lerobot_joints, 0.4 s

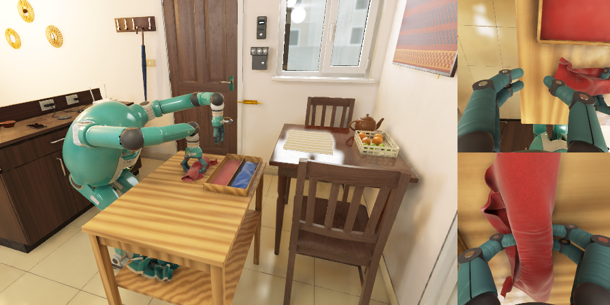R joints 124 45 -84 89 97 -84 -110, 544 -33 761, 0 -1 -100, -100 -2 0, 37, tips 0 -29 129, 12 27 131, -12 21 129. L joints 125 61 -72 82 -82 98 -40, 601 175 868, 1 0 -100, -1 -100 0, 32, tips 0 25 145, 12 -24 147, -12 -24 146. Torso joints 290. Base. Camera 1073 -1063 1356, -29 87 -39, 95 31 -1
{"right_j1.pos": 124.4, "right_j2.pos": 44.9, "right_j3.pos": -84.0, "right_j4.pos": 89.0, "right_j5.pos": 96.6, "right_j6.pos": -83.9, "right_j7.pos": -110.2, "right_grip.pos": 29, "right_thumb_x.pos": 0.0, "right_thumb_y.pos": -29.3, "right_thumb_z.pos": 129.1, "right_index_x.pos": 11.5, "right_index_y.pos": 27.2, "right_index_z.pos": 130.7, "right_middle_x.pos": -11.5, "right_middle_y.pos": 21.5, "right_middle_z.pos": 129.3, "left_j1.pos": 124.8, "left_j2.pos": 60.7, "left_j3.pos": -72.4, "left_j4.pos": 81.6, "left_j5.pos": -81.6, "left_j6.pos": 98.2, "left_j7.pos": -40.4, "left_grip.pos": 25, "left_thumb_x.pos": 0.0, "left_thumb_y.pos": 24.8, "left_thumb_z.pos": 145.3, "left_index_x.pos": 11.5, "left_index_y.pos": -24.2, "left_index_z.pos": 146.6, "left_middle_x.pos": -11.5, "left_middle_y.pos": -24.0, "left_middle_z.pos": 146.2, "t1.pos": 290.4, "forward.pos": 0.0, "left.pos": 0.0, "turn_left.pos": 0.0}

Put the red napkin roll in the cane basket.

{"right_j1.pos": 125.3, "right_j2.pos": 45.2, "right_j3.pos": -83.1, "right_j4.pos": 89.0, "right_j5.pos": 97.5, "right_j6.pos": -85.2, "right_j7.pos": -110.3, "right_grip.pos": 17, "right_thumb_x.pos": 0.0, "right_thumb_y.pos": -21.3, "right_thumb_z.pos": 127.1, "right_index_x.pos": 11.5, "right_index_y.pos": 18.1, "right_index_z.pos": 128.2, "right_middle_x.pos": -11.5, "right_middle_y.pos": 18.7, "right_middle_z.pos": 128.3, "left_j1.pos": 124.8, "left_j2.pos": 60.7, "left_j3.pos": -72.4, "left_j4.pos": 81.6, "left_j5.pos": -81.6, "left_j6.pos": 98.2, "left_j7.pos": -40.4, "left_grip.pos": 25, "left_thumb_x.pos": 0.0, "left_thumb_y.pos": 24.8, "left_thumb_z.pos": 145.3, "left_index_x.pos": 11.5, "left_index_y.pos": -24.3, "left_index_z.pos": 146.7, "left_middle_x.pos": -11.5, "left_middle_y.pos": -24.1, "left_middle_z.pos": 146.2, "t1.pos": 290.5, "forward.pos": 0.2, "left.pos": -0.2, "turn_left.pos": 0.0}
